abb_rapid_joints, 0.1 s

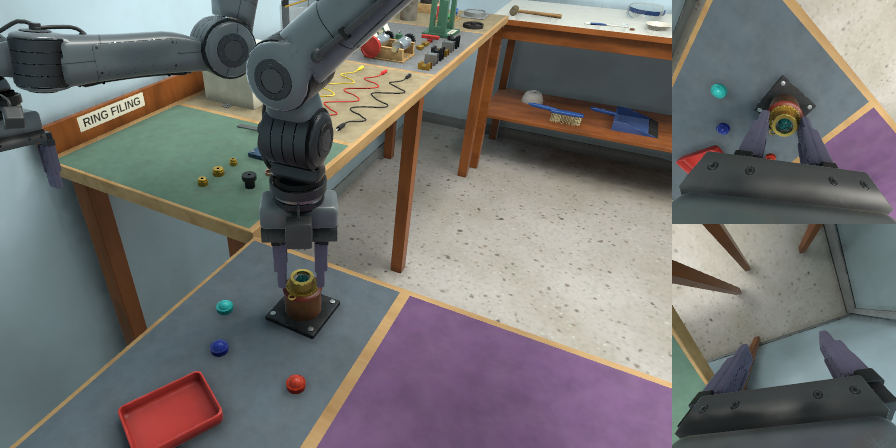R joints 16 3 30 84 26 -97 42, 479 -460 98, 13 10 -99, 99 -12 12, 94. L joints 86 3 -132 88 -47 -3 -154, 415 32 70, 0 0 -100, -51 86 0, 41. Torso joints 611. Base. Camera 855 318 515, -73 -39 -57, -47 88 1
T_ROB_R: MoveAbsJ [16.4,2.6,29.7,84.4,25.5,-97.1,41.9], vmax, fine, tool0;
T_ROB_R: g_MoveTo 94.0;
T_ROB_L: MoveAbsJ [86.0,2.8,-132.1,87.5,-47.4,-2.5,-153.8], vmax, fine, tool0;
T_ROB_L: g_MoveTo 41.3;
Set_torso [611.1];
Set_base [0.0,0.0,0.0];

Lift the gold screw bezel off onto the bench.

T_ROB_L: MoveAbsJ [85.9,2.9,-132.0,87.5,-47.5,-2.6,-153.5], vmax, fine, tool0;
T_ROB_L: g_MoveTo 21.3;
Set_base [0.0,0.1,0.0];
